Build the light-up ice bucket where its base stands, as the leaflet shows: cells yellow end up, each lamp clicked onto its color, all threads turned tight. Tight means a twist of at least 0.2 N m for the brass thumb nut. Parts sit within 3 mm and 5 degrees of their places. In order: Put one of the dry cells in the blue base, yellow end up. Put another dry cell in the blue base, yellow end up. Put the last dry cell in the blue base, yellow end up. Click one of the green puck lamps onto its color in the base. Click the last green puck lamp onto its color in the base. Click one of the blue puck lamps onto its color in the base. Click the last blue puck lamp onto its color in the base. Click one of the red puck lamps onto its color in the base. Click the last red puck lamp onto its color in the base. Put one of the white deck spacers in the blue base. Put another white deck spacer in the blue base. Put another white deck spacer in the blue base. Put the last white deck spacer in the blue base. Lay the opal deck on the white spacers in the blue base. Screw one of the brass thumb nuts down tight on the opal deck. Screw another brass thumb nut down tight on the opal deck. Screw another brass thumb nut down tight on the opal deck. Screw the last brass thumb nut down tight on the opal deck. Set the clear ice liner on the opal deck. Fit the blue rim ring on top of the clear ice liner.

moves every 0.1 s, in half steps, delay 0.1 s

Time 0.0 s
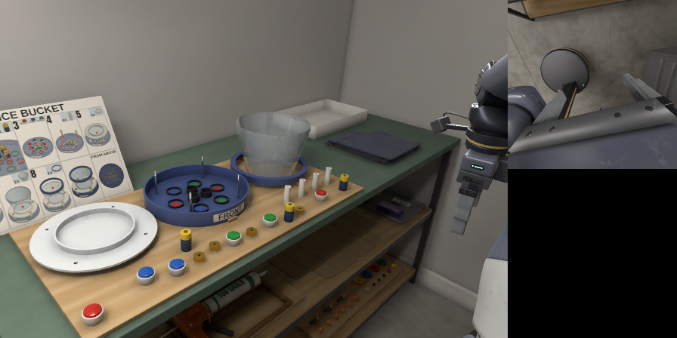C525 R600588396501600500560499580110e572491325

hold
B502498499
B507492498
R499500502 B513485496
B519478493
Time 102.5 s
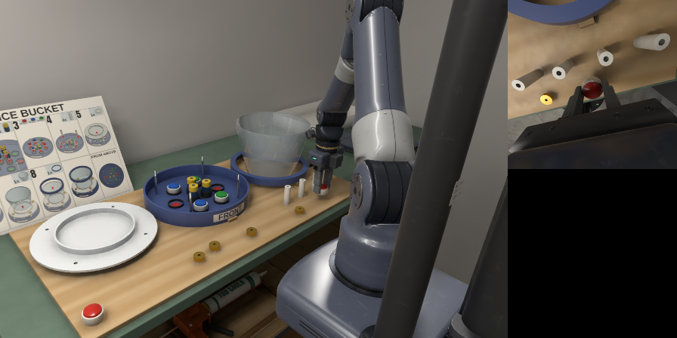C525 R558632505500600500571500570036e561505454

R434434504500510500500
R411460507500514500500
R399482506500518500500
R397496506499518502500
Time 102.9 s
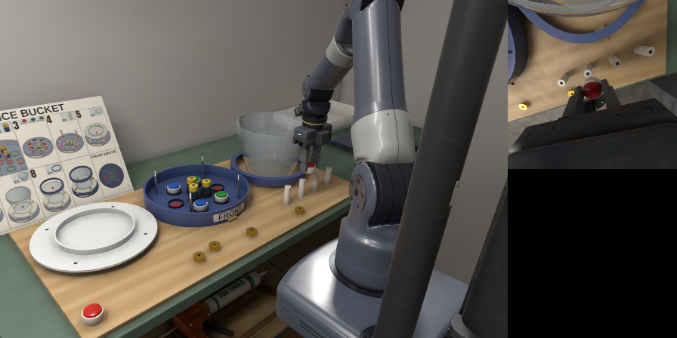C525 R544617506501600500576499565036e556499446

R394498506500518503500
R394496506502518501500
R394496506500516500500
R393496508499516502500
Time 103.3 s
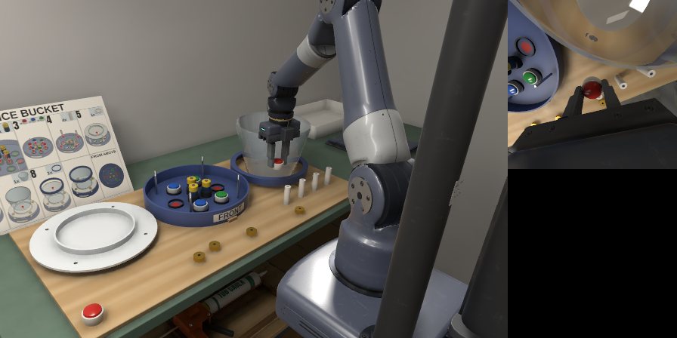C525 R521616508501600500585499553036e545502447

R395496508500518503500
R395498508502518501500
R398504507500516500500
R407528506499516502500
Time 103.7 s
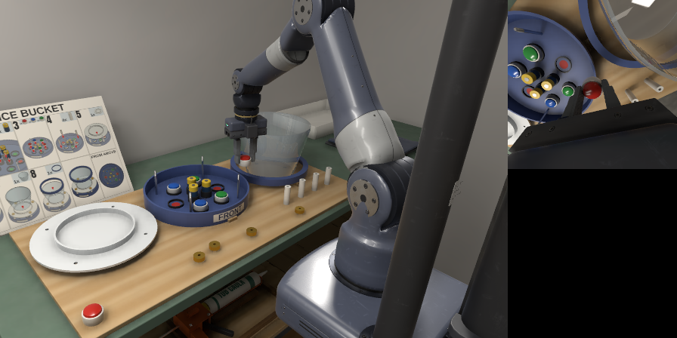C525 R494616510501600500592499540036e530510451

R426554504500512503500
R455570503502508501500
R482572501
R497556500
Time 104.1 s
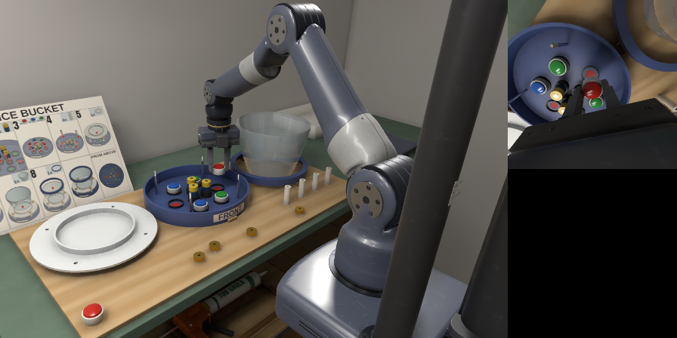C525 R481627511501600500594499533036e523519455

R503534500
R503514500
hold
R501498498
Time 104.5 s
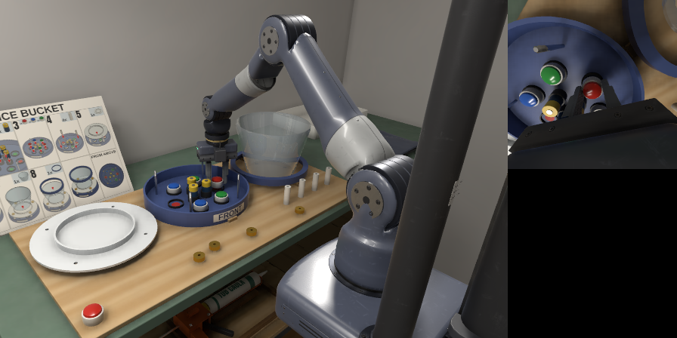C525 R480635511500600500594499533036e520523458

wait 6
R504498498
hold
hold
hold
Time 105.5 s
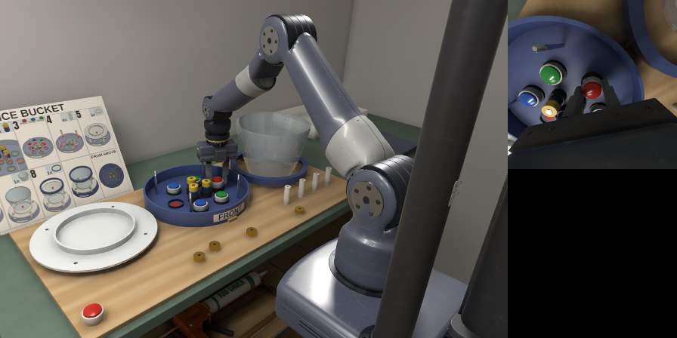C525 R480635511500600500594499533036e520523458

hold
R502498501499500502500
R502502501
R503506500
R501508498
R501510498
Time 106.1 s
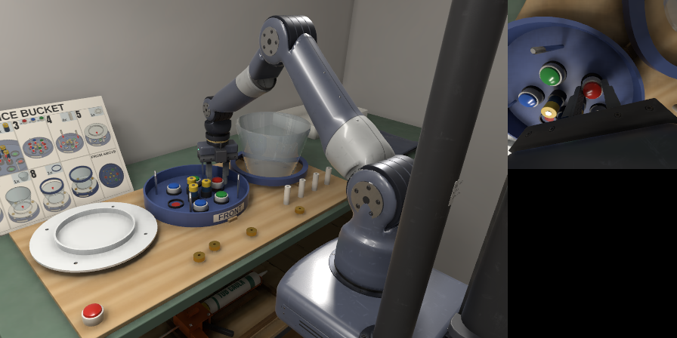C525 R480637511500600500594500533036e520524459

R503510500
R503510500
R503512500
R502516497
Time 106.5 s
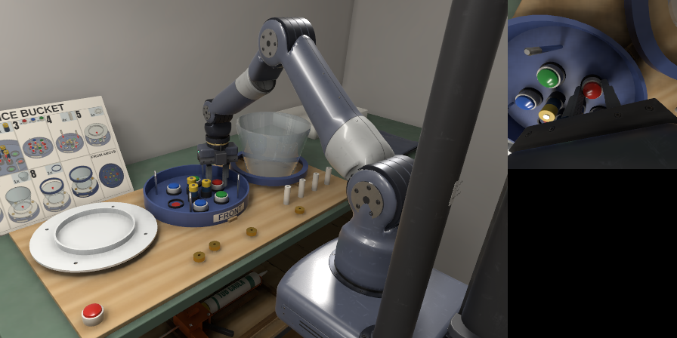C525 R480638511500600500594500533036e520524459

R502522497
R502524497
R503518500
R503514500
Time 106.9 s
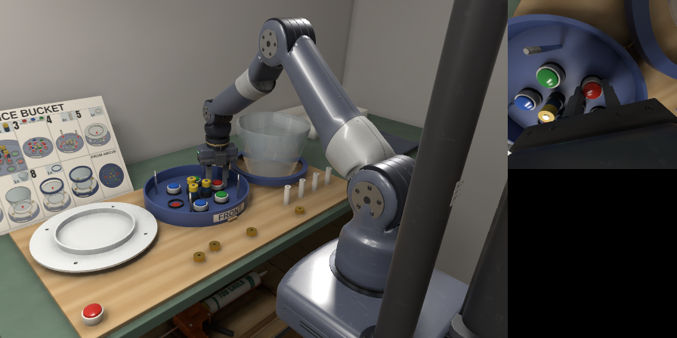C525 R480638511500600500594500533036e520525459

R503508500
R503504500
R501498498
R501494498
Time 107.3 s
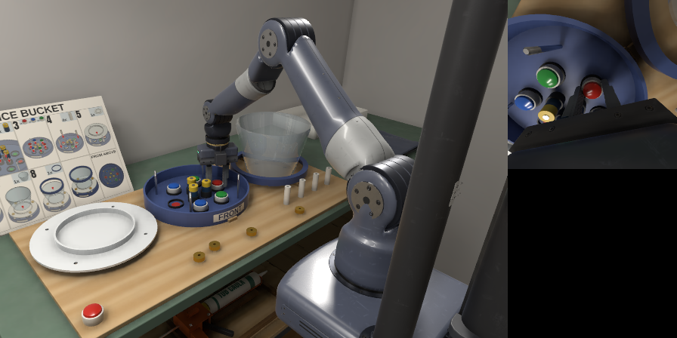C525 R480638511500600500594500533036e520525459

R503492500
hold
hold
R503494500500500500512
R503498500
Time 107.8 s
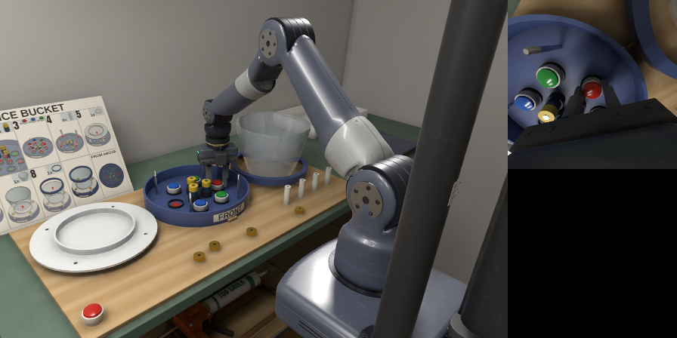C525 R480638511500600500594500533036e520524459

hold
R501498498
R501484498
R501462498
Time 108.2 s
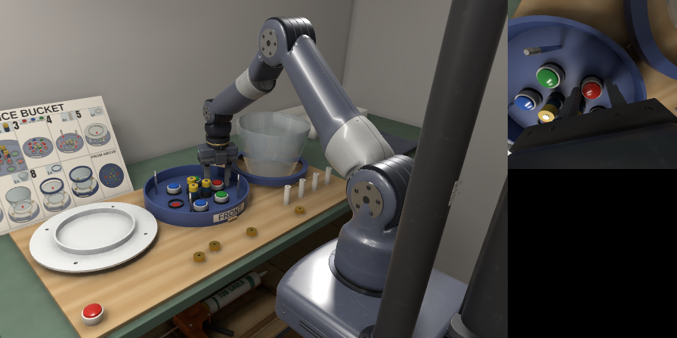C525 R480638511500600500594500533048e520524459

R501432496
R499408492
R492404474500498500500
R486418453500496500507
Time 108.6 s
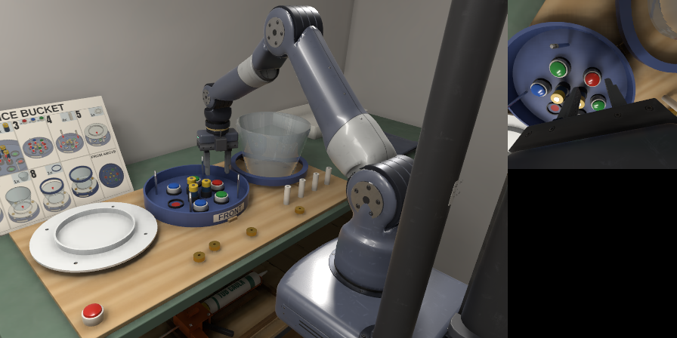C525 R480624510500600500595500533048e523517454

R476450426498492499500
R468482404498490499500
R465502395500490500500
R465508395499490502500
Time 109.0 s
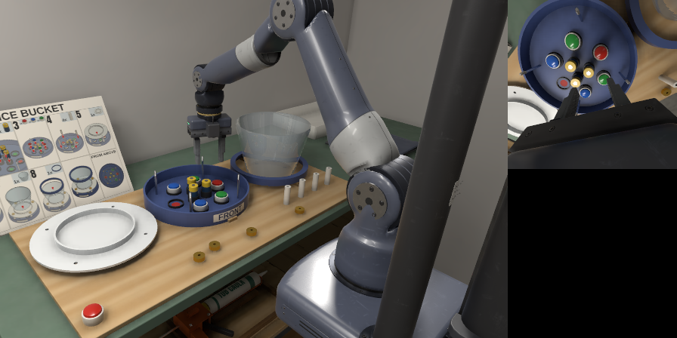C525 R475613496500600500593500538055e524508443

R466510397499490502500
R466510397500490500500
R467508399500490500500
R467508399499490502500
